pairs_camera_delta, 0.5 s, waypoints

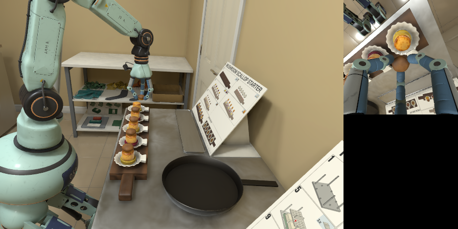R -139 -84 1008, -6 91 42, 88 -15 46, 30, tips 0 -23 146, 20 11 146, -20 12 146. Base. Camera 466, 7 -91 -42

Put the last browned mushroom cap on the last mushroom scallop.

position x=-23 y=+8 z=+24 rotation rx=+0.1 ry=+0.0 rz=+0.0 grip=-15 thumb thumb_x=+0 thumb_y=+4 thumb_z=-2 index index_x=-5 index_y=-3 index_z=-2 middle middle_x=+5 middle_y=-3 middle_z=-2
